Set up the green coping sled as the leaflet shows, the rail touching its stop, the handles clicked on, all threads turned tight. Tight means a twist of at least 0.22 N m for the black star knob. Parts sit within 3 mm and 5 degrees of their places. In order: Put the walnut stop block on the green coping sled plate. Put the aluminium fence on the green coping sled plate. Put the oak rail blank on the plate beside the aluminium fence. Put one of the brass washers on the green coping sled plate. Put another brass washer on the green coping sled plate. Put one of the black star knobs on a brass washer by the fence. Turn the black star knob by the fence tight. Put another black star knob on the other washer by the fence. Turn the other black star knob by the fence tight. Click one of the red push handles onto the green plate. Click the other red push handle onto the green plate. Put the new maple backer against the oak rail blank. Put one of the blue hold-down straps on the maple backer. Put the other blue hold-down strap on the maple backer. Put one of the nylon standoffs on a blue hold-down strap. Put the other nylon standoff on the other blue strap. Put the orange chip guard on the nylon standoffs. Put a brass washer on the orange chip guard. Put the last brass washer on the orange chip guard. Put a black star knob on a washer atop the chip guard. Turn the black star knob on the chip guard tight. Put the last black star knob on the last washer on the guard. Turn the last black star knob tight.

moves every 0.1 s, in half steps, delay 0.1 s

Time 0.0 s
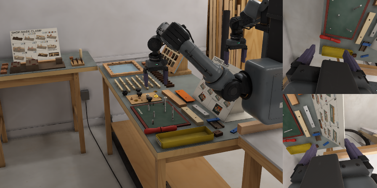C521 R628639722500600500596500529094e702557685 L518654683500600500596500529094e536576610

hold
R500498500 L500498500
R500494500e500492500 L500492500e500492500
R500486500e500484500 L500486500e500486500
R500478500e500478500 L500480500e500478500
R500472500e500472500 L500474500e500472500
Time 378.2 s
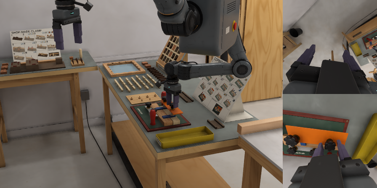C521 R541694705501600500573500431047e627633683 L436573568500600500547500588094e501495529

R498500498500396502500
R500500500500398500500
R500500500500396500500
R502500500500396500500
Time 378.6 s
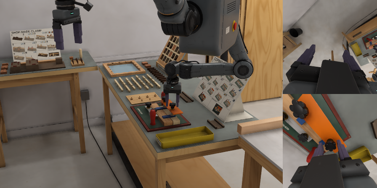C521 R541694705500600500600500505047e627632678 L436573568500600500547500588094e501495529

R500500500500396500500
R498500500500396500500
R500500500500396498500
R500500500500398498500
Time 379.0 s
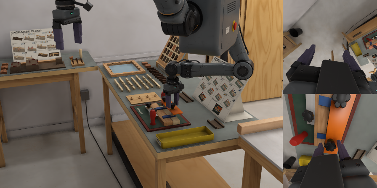C521 R541694705500600500565500576047e626632674 L436573568500600500547500588094e501494529

R500500502500398500500
R500500500498396500500
R500500500498396500500
R498500500500396500500e478504482
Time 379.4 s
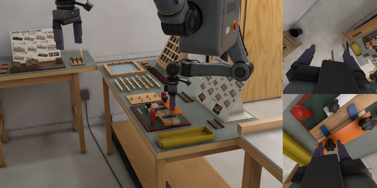C521 R541694705500600500491500600047e623632669 L436573568500600500547500588094e501494529

R500500500502396500500
R502500500500398500500
R502500500500398498500
R498500500500398498500
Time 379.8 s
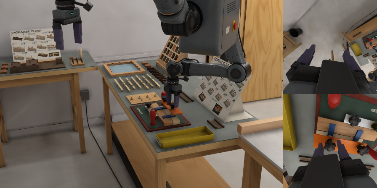C521 R542694705500600500422500563047e618633666 L436573568500600500547500588094e500494529

R498500502500406500460
R500500498498442500460
R502500500500478500460
R500500500500496500460
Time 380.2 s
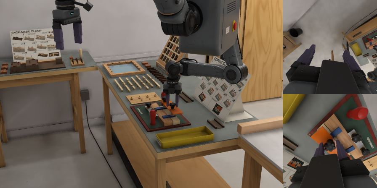C521 R541694705500600500402500521034e615634664 L436573568500600500547500588094e500494529

R500500502500500500500
hold
hold
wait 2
R498500502500546500500
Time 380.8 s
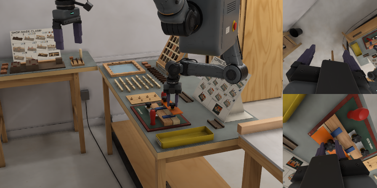C521 R541694705500600500402500521034e615634664 L436573568500600500547500588094e500494529

R498500502500592500500
R500500500500606500500
R500500500500606500500
R500500500500606500500
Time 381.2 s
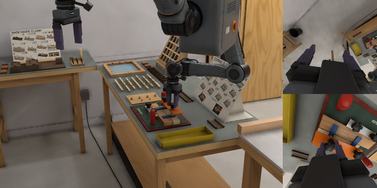C521 R541694705500600500435500576034e620633667 L436573568500600500547500588094e500494529

R500500500500604500500
R500500500500604500500
R500500500500606500500
R500500500500606500500
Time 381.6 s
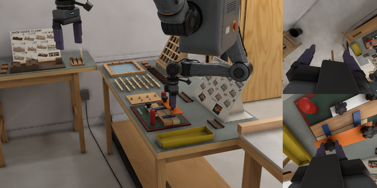C521 R541694705500600500510500599034e624632670 L436573568500600500547500588094e500494529

R500500500500604500500
R500498500500604500500
R500498500500606500500
R500498498500606500500
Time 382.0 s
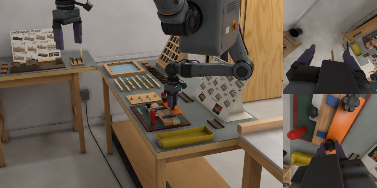C521 R541694705500600500580500561034e627632674 L436573568500600500547500588094e500494529

R500498498500604500500
R498498498500604500500
R498498498500606500500
R498498498500606500500
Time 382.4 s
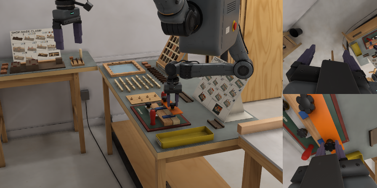C521 R542694705500600500599500484034e627632679 L436573568500600500547500588094e501494529

R498498498500604500500e498504520
R498498498500604500500
R498498498500604500500
R498498500500606500500
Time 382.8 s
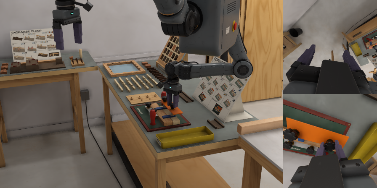C521 R542694705500600500556500417034e626633684 L436573568500600500547500588094e501495529

R498498500500606500500
R498498500500604500500
R498498500500604500500
R498498500500604500500
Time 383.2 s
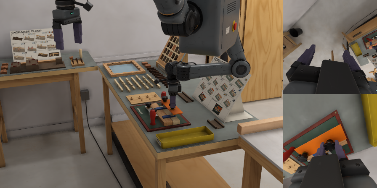C521 R542694705500600500478500403034e624634690 L436573568500600500547500588094e501495529

R498498500500596500513
R498498500500560500500
R498498500500522500500
hold
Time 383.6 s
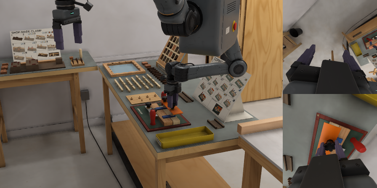C521 R541694705500600500428500430043e622635694 L436573568500600500547500588094e501495529

hold
hold
hold
R500500500500456500500
R500500500500410500500
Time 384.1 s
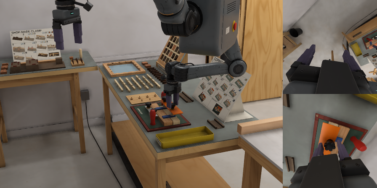C521 R541694705500600500438500421047e622634693 L436573568500600500547500588094e501495529

R500500500500396500500
R500500500500396500500
R500500500500396500500
R500500500500396500500
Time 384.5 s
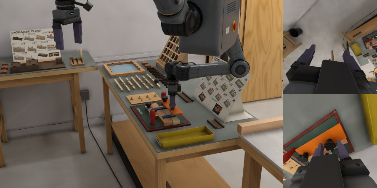C521 R541694705501600500514500401047e625634688 L436573568500600500547500588094e501495529

R500500500500396500500
R500500500500396500500
R500500500500398500500
R500498500498398500500
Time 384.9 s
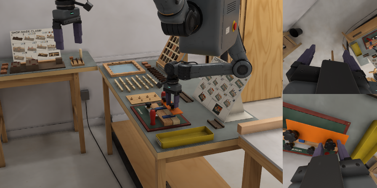C521 R541694705501600501581500442047e627633684 L436573568500600500547500588094e501495529

R500500500498396500500e502496460
R500500500500396500500
R502500500500396500500
R500500500498396500500
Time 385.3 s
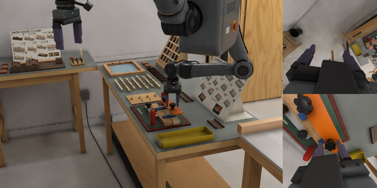C521 R541694705500600500598499518047e627632677 L436573568500600500547500588094e501495529

R500500498498396500500
R500500500500396500500
R500500502500396500500
R498500500500398500500
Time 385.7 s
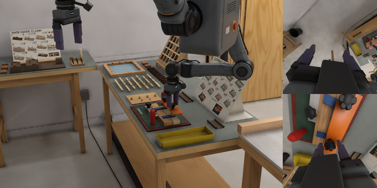C521 R541694705500600500555500584047e625632672 L436573568500600500547500588094e501495529

R498500500500398500500
R500500502500396500500
R500500500500396500500
R500500498500396500500
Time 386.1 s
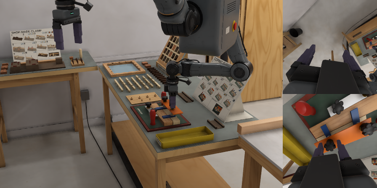C521 R541694705500600500478500598047e622633669 L436573568500600500547500588094e501495529

R500500500500396498500
R500500500500398498500
R500500500498398500500
R500500500498406500460
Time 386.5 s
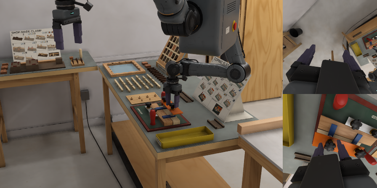C521 R541694705500600500415500552047e617634665 L436573568500600500547500588094e501495529

R500500500500442500460
R502500502500478500460
hold
R498500498500500500463
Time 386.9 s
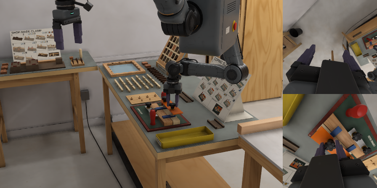C521 R542694705500600500404500527034e615634664 L436573568500600500547500588094e501495529

hold
hold
hold
hold
R498500498500546500500
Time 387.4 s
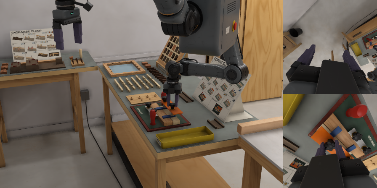C521 R542694705500600500404500527034e615634664 L436573568500600500547500588094e501495529

R498500498500590500500
R498500498500604500500
R498500498500606500500
R498500500502606500500
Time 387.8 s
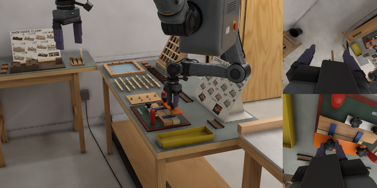C521 R542694705500600500447501585034e620633667 L436573568500600500547500588094e501495529

R498500500502606500500
R498500500502606500500
R498500500502606500500
R498500500502606500500
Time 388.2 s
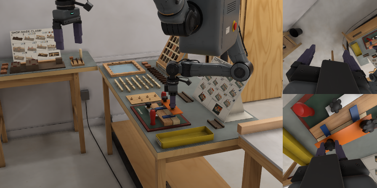C521 R542694705500600499525500597034e624632670 L436573568500600500547500588094e501495529

R498498500502606500500
R498498500502604500500
R498498500502604500500
R498498502500604500500
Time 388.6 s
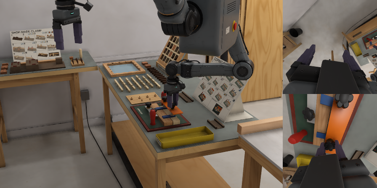C521 R542694705500600500587500549034e627632675 L436573568500600500547500588094e501495529

R498498502500604500500
R498498502502604500500
R498498502500604500500e500502522
R498498502500604500500
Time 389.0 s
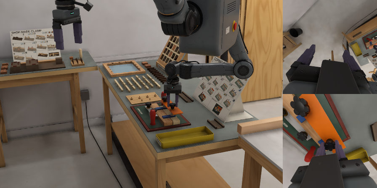C521 R541694705500600500596500471034e627632679 L436573568500600500547500588094e501495529

R498498502500604500500
R500498502500606500500
R500498500500604500500e496502524
R500498500500604500500
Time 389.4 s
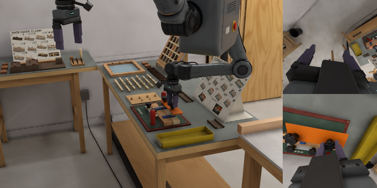C521 R541694705500600500545500411034e626633684 L436573568500600500547500588094e501495529

R500498500500604500500
R500498500500602500500
R500498500500604500500
R500498500500602500500
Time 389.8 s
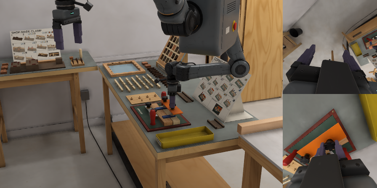C521 R541694705500600500467500406034e623634690 L436573568500600500547500588094e501495529

R500498500500594500513e490502526
R500498500500558500500
R500498498500522500500
hold
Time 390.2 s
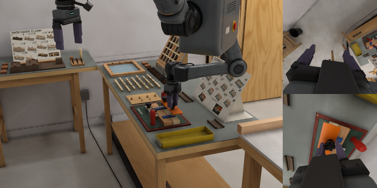C521 R541694705500600500428500431047e622634694 L436573568500600500547500588094e501495529

hold
hold
R500500502
hold
hold
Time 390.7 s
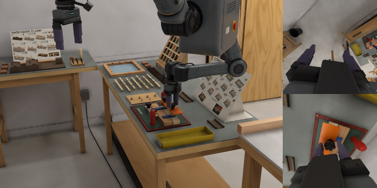C521 R541694705500600500428500430047e622634694 L436573568500600500547500588094e501495529

hold
R500500500500456500500
R500500500500412500500
R500500498500396500500
R500500500500396500500
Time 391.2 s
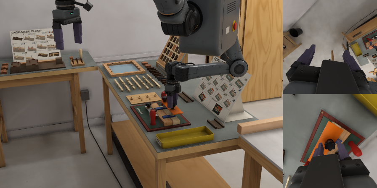C521 R541694705500600500464500407047e624634690 L436573568500600500547500588094e501495529

R500500500500396500500
R500500500500396500500
R500500500500396500500
R500500500500396500500
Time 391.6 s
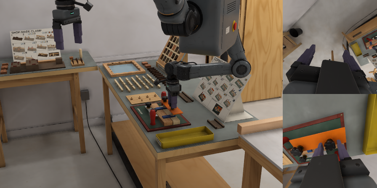C521 R541694705500600500543500410047e626633685 L436573568500600500547500588094e501495529

R500500500500396500500
R500500500498396500500
R500500500498398500500
R500500500500398500500
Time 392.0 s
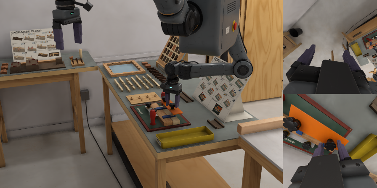C521 R541694705500600500595500468047e627632679 L436573568500600500547500588094e501495529

R502500500500396500500
R500500500500396500500
R500500500500396500500
R500498500500396500500
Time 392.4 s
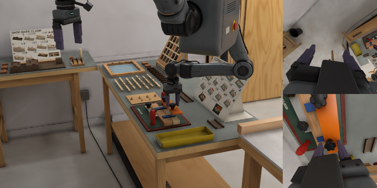C521 R541694705500600500588500547047e627632675 L436573568500600500547500588094e501495529

R500498500500398500500
R500500500500398500500
R500500500500396500500
R500500500500396500500
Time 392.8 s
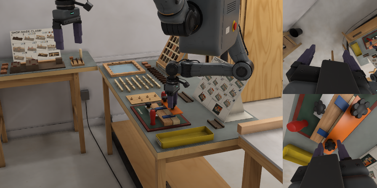C521 R541694705500600500528500596047e625632671 L436573568500600500547500588094e501495529

R500500500500396500500
R500500500500396498500e472506478
R500500500500396498500
R498500500500398500500
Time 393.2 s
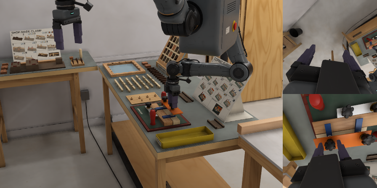C521 R541694705500600500450500587047e620633667 L436573568500600500547500588094e501495529

R500500500500398500500
R500500500500406500460
R500500500500442498460
R500500500500478498460
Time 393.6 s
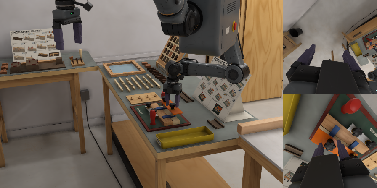C521 R541694705500600500405500532047e615634665 L436573568500600500547500588094e501495529

hold
hold
R500500500500500500460
hold
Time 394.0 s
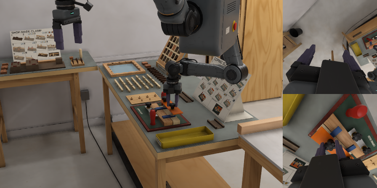C521 R541694705500600500404500527034e615634664 L436573568500600500547500588094e501495529

hold
hold
R500500500500546500500
R500500500500590502500
R500500500500602502500
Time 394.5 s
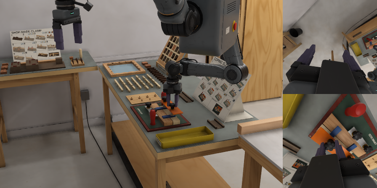C521 R541694705500600500413500550034e618634666 L436573568500600500547500588094e501495529

R500500500500602500500
R500500500500602500500
R500500500500602502500
R500500500500602500500
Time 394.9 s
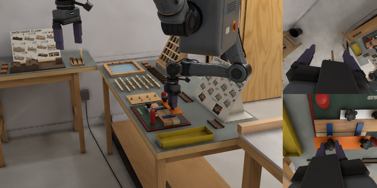C521 R541694705500600500474500597034e622633668 L436573568500600500547500588094e501495529

R500500500500602500500
R500500500500602500500
R500500500500602500500
R500500500502602500500
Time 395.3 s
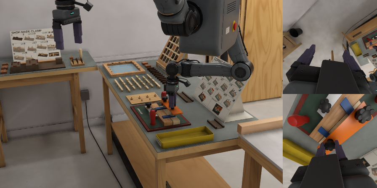C521 R541694705500600500551500586034e625632672 L436573568500600500547500588094e501495529

R500500500502602500500
R500500500500602500500
R498500500500604500500
R498500500500604500500
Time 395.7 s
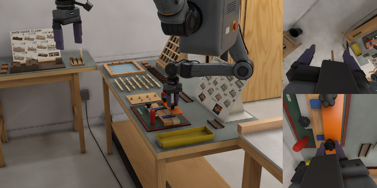C521 R541694705500600500597500524034e627632677 L436573568500600500547500588094e501495529

R498500500500602500500
R498500500500600500500
R498500500500602500500
R498500500500602500500
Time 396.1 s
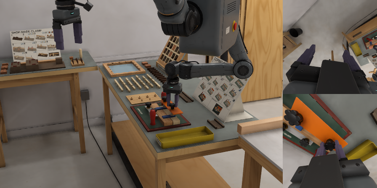C521 R542694705500600500585500448034e627633681 L436573568500600500547500588094e501495529

R498500500500602500500
R498500500500602500500
R498500500500602500500e492502524
R498498500500602500500
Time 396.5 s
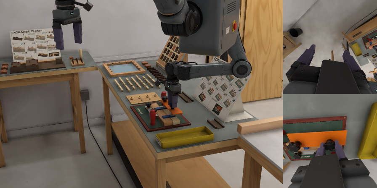C521 R542694705500600500522500403034e625634687 L436573568500600500547500588094e501495529

R498498500500602500500
R498498500500602500500
R498498500500592500513
R498498500500558500500
